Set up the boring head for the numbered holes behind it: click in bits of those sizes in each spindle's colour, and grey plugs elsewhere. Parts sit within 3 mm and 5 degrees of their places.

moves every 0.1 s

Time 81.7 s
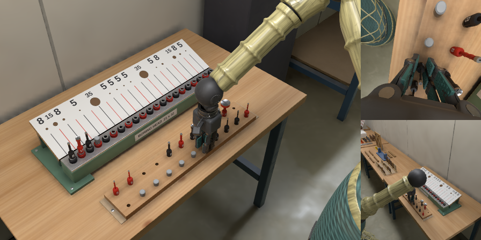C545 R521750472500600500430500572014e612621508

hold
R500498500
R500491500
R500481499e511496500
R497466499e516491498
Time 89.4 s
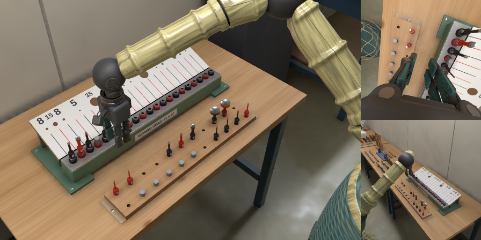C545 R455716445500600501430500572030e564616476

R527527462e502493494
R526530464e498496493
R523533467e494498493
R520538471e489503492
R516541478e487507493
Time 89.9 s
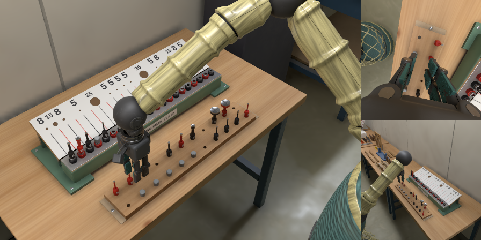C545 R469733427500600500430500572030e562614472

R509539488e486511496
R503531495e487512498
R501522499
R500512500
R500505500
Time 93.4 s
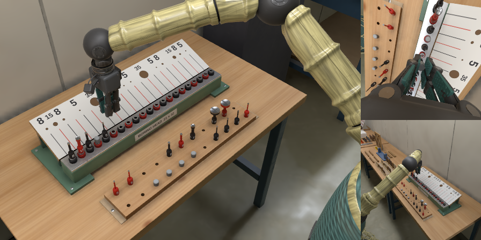C545 R444710474501600499430501572013e562625482

R497530504e494512504
R499536500e495513505
R500536499e494513504
R501526500e496509503
R500515499e498506502
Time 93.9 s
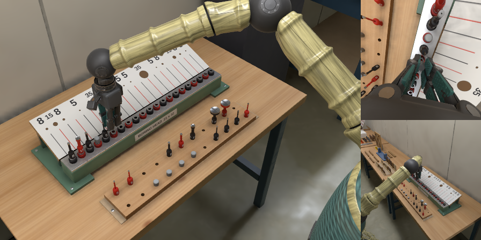C545 R444727474500600500430500572013e559631485

R500506499
R500502499
hold
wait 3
R500500500
R500502500
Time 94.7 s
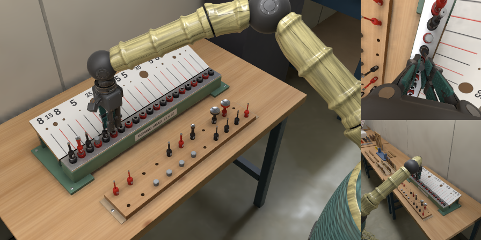C545 R444728474500600500430500572013e558632485

R500504499
R500505499
R500505500
R500506500
R500507500
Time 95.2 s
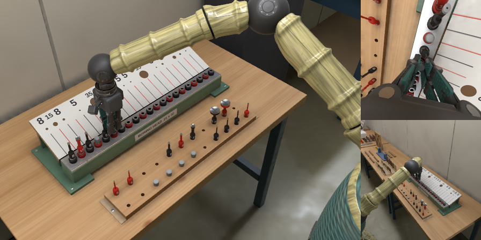C545 R444731474500600500430500572013e558633485

R500506499
R500505499
R500506500
R500506500
R500509500
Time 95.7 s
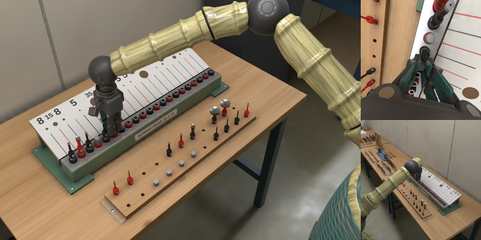C545 R444732474500600500430500572013e557634485

R500511500
R500513500
R500515500
R500518500
R500520500
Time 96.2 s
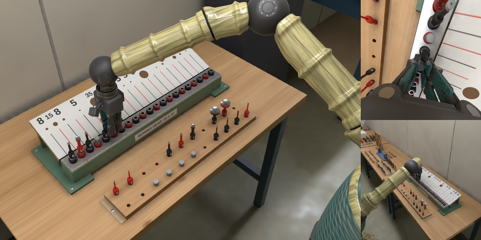C545 R444732474499600500430500572013e557634485

R498502501500500500500
R499502500
hold
hold
hold
hold
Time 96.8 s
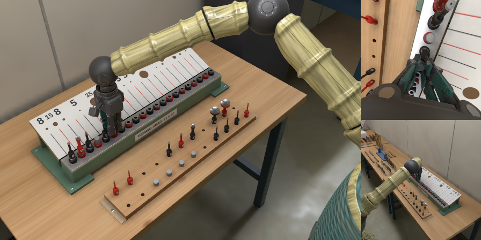C545 R444732474499600500430500572013e557633485

hold
R500500500
R500498500
R500498500500500499500
hold
hold
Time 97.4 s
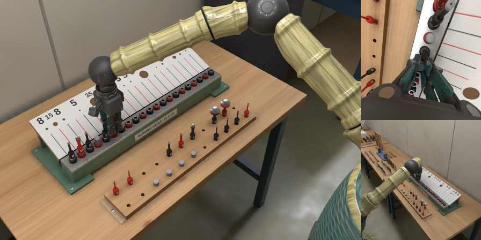C545 R444732474500600500430500572013e557633485

R500499500
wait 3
R500499500500500500517
hold
hold
R500501499
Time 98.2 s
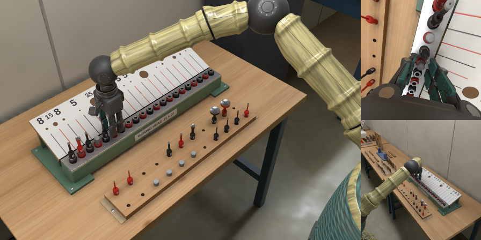C545 R444732474500600500431500572030e557633485

R500500499
R500493499
R500482500
R500468500
R501456499
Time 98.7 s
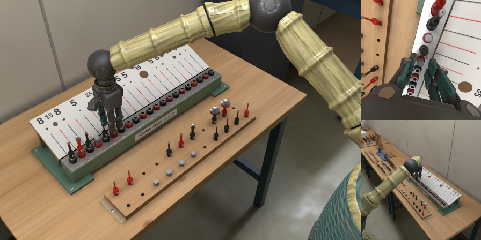C545 R444725474500600500430500572030e559630483

R505456495e511482496
R509464490e513483498
R519480479e517481499
R529494468e520478499
R534506461e520480499
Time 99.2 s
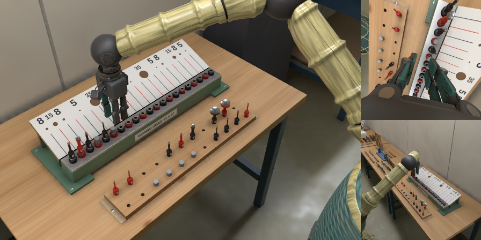C545 R452710465500600500430500572030e567619482

R535515461e517484499
R534524462e512488498
R533528463e508491498
R531531464e504494497
R529534467e500496495
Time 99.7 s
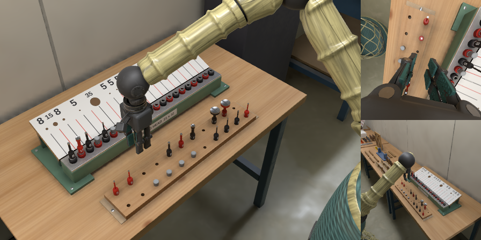C545 R470722445500600501431499572030e573612480

R527538471e495499495
R524542474e490503495
R516541481e486507495
R509537489e485510497
R504527495
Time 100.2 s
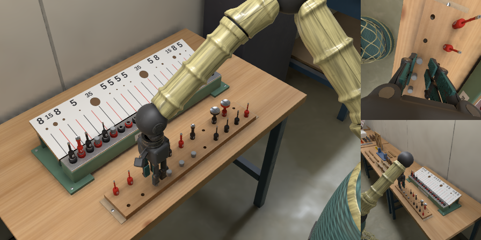C545 R481744434500600500431500572030e567614477

R502517498
R500508500
hold
hold
hold
hold
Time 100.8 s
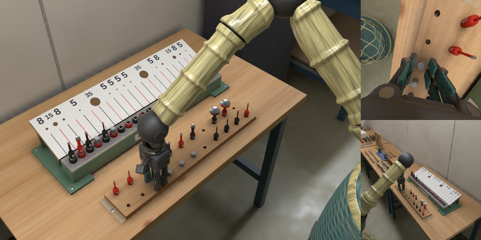C545 R481748433500600500431500572030e565616477

R500502500
R500505500
R500505500
R500503500
hold
